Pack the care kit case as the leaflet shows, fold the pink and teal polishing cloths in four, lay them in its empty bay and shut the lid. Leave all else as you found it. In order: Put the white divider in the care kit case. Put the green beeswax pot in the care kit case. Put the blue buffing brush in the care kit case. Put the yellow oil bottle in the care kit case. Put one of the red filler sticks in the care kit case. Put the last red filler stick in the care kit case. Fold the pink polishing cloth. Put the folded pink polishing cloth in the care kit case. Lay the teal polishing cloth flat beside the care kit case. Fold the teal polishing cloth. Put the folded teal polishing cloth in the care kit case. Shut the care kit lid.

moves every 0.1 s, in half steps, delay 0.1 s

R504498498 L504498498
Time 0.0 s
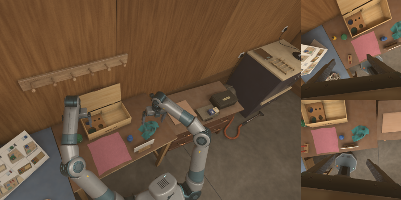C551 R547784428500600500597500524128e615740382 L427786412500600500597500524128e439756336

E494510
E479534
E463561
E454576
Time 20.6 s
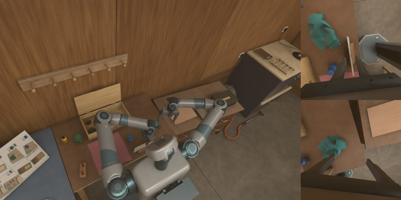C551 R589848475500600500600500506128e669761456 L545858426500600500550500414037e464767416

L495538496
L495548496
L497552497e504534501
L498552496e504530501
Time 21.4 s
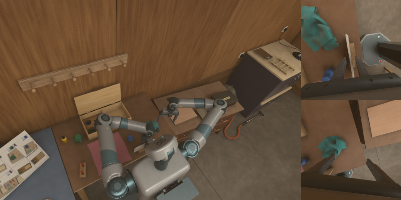C551 R589848475500600500600500506128e669761456 L544872426500600500549500413037e465776416

hold
hold
L500498497500500500463
hold
hold
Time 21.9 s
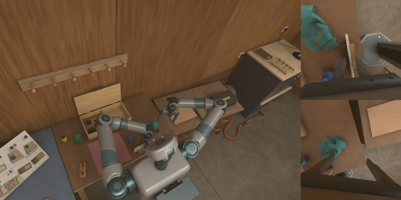C551 R589848475500600500600500506128e669761456 L544873426500600500549500413037e465777416

hold
hold
hold
L500486497
L500470497
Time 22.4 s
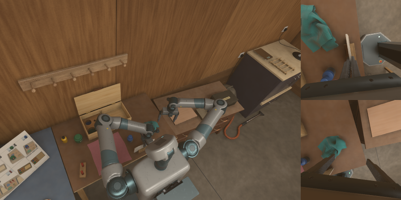C551 R589848475500600500600500506128e669761456 L544873426500600500549500413005e465777416

L500442497
L500418497
L498392499
L492378501500498500500
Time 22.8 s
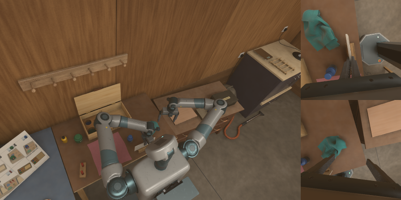C551 R589848475500600500600500506128e669761456 L544863426500600500550500413005e464772416

L470382514500486500500e467420483
L444398531500472500500
L414434551501456498500
L394466566503446500500
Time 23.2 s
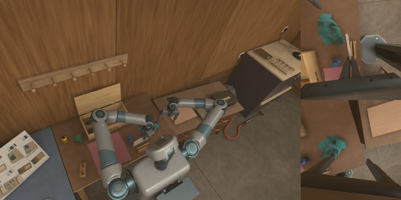C551 R589848475500600500600500506128e669761456 L538844429500600500558500418005e459759413

L381490573503438500500
L377498578503436500500
L377500578503436500500e435502463
L377500578503438500500e445500466
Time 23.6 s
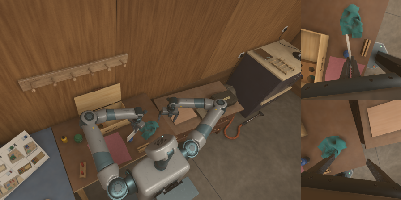C551 R588848475500600500600500506128e669761456 L519842442501600501583500444005e445757406

L376500577504438501500
L376500577504436501500
L376500577504436501500
L376500577503436500500
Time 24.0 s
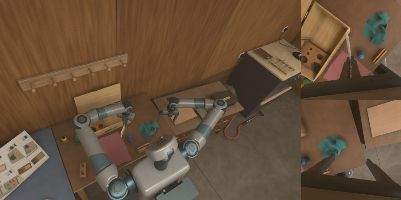C551 R589848475500600500600500506128e669761456 L497842456500600502598500478005e435757400

L377500575503438500500e482508488
L377500575503438500500
L378500576504436501500
L378502576504438501500
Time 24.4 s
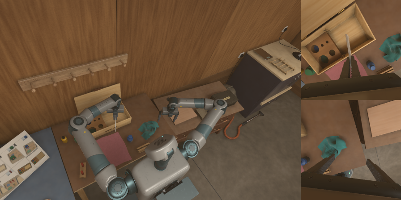C551 R589848475500600500600500507128e669761456 L476843470500600503599500516005e431759397

L389510570503444503500
L405518557503452503500
L440528536503468503500
L469530519e514520511
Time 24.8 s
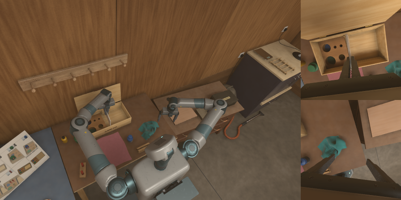C551 R589848475500600500600500506128e669761456 L458845481498600503588500547005e432763399

L491522505502494501500
hold
hold
hold
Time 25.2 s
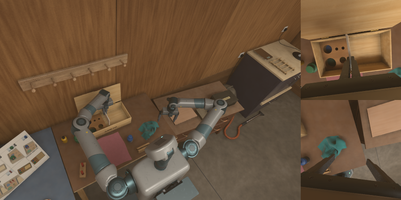C551 R589848475500600500600500506128e670761456 L455849483497600504586500551005e433765400

hold
L498502496
L498506496
L497510495
L498510496
L499510494
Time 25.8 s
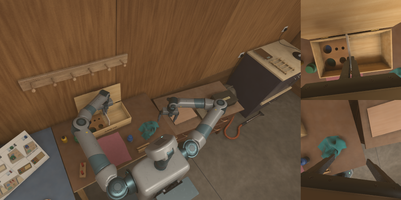C551 R589848475500600500600500506128e669761456 L455850483497600504586500551005e433766400

L503508493
L503510493
L502510494
L500512497498500496500
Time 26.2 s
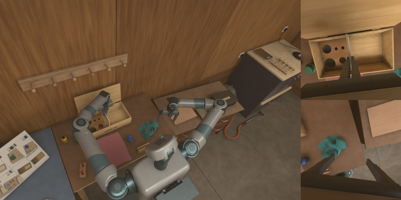C551 R589848475500600500600500506128e669761456 L456852483497600504586500551005e433767399

L498510499495500496500
L498510499494500495500
L498510499494500498500
L498510499497500497500
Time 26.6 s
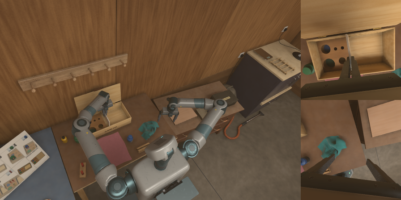C551 R589848475500600500600500506128e669761456 L455854483499600502586500551005e434769400

L498512499
L498512499
L500512497
L500508497
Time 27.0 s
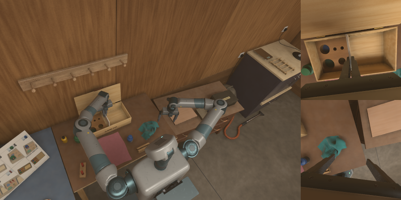C551 R589848475500600500600500506128e670761456 L455857483500600501586500551005e435771401

L501506496500500500500
L500496497
hold
hold
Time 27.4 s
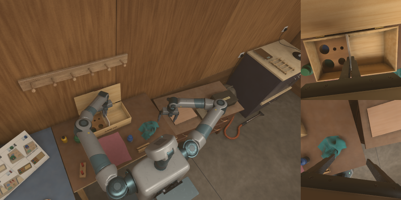C551 R589848475500600500600500506128e669761456 L455857483501600500586500551005e436772402

hold
hold
hold
L498500493
L495502493
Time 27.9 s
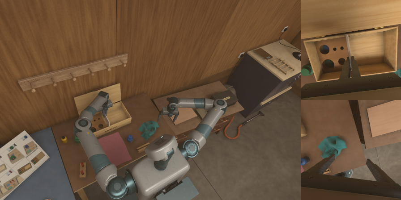C551 R589848475500600500600500506128e669761456 L455857483500600500586500551005e435772401

hold
hold
L503498497499500502500
L506498499
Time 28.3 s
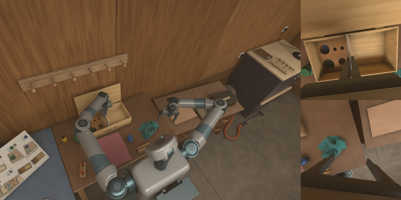C551 R589848475500600500600500506128e670761456 L455858483501600500586499551005e435772401

hold
hold
L500498497
L498498496
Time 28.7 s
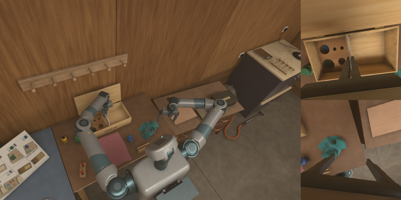C551 R589848475500600500600500506128e669761456 L455858483499600499586501551005e436772402

hold
hold
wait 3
L498500496
hold
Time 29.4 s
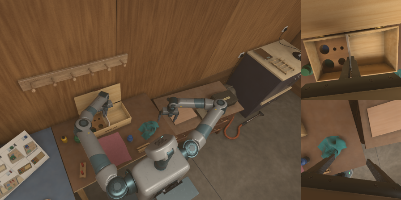C551 R589848475500600500600500506128e670761456 L455858483500600500586500551005e436772402

L500502497
L500500497
hold
hold
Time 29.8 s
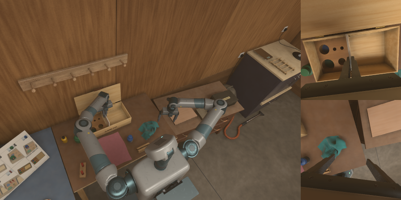C551 R589848475500600500600500506128e670761456 L455858483500600500586500551005e436773402

L500508497
L500520497
L500534497
L500540497
L498546496
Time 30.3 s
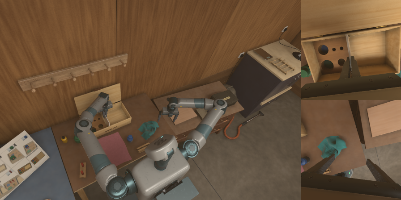C551 R589848475500600500600500506128e669761456 L455861483500600500586500551005e436775402

L500546497
L500538497
L500530497
L500520497
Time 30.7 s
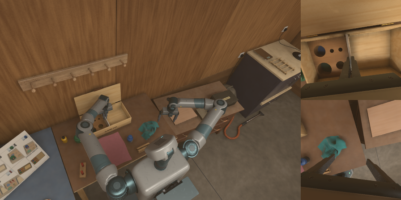C551 R589848475500600500600500506128e669761456 L455869483500600500586500551005e437780402

L500514497
hold
hold
hold
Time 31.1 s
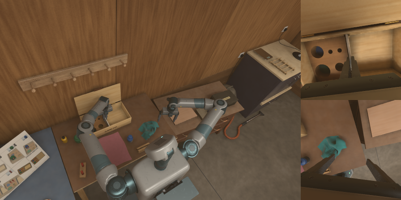C551 R589848475500600500600500506128e669761456 L455873483500600500586500551005e438782402

L500498497500500500540
L500498497500500500540
L500498497500500500540
L500498497501500498525
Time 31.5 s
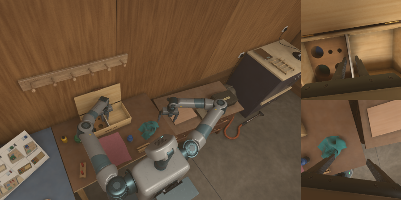C551 R589848475500600500600500506128e669761456 L455873483500600500586500551045e438782403

hold
hold
hold
hold
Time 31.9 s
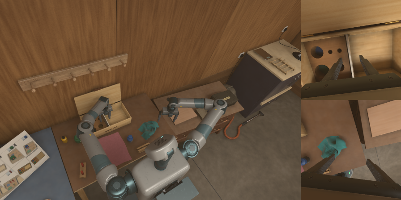C551 R589848475500600500600500506128e669761456 L455873483500600500586500551070e438782402

L501486496
L501472496e502482504
L498446496e497464503
L497426495
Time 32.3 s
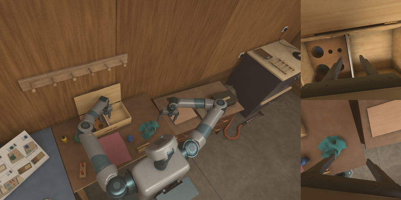C551 R589848475500600500600500506128e669761456 L455871483501600500586500551070e437781402

L485408483
L468410466
L438438440
L416472416e418476430
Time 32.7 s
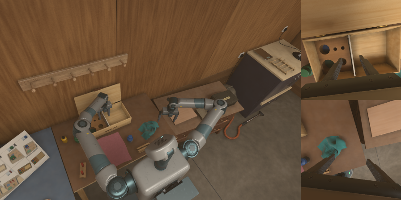C551 R589848475500600500600500506128e669761456 L453858481500600500586500551070e433772399

L400498401e410484417
L396504397500500500500
L394508396
L394508396
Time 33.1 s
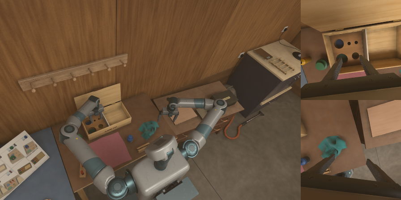C551 R588848475500600500600500507128e670761456 L438855466500600501586500551070e417768385

L394508396
L396508397e439500401
L405508405
L416506416
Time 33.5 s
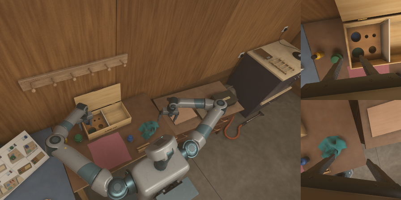C551 R589848475500600500600500506128e670761456 L420856449500600501586499551070e404768367

L438506437
L459502459
L479500478
L492498488499500502500
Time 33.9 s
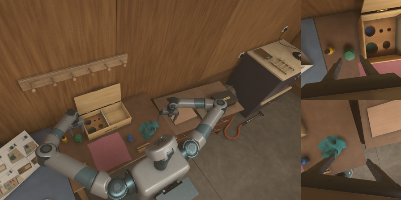C551 R588848475500600500600500506128e669761456 L408858438500600501586499551070e398768355

hold
hold
L501498498
hold
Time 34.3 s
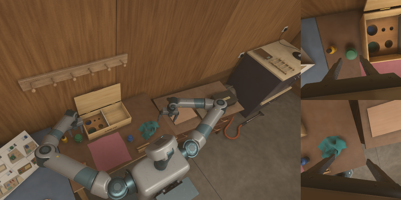C551 R589848475500600500600500506128e669761456 L406858436500600500586500551070e397768354

hold
L498508499
L498520499
L499540502
L499556502e507528516
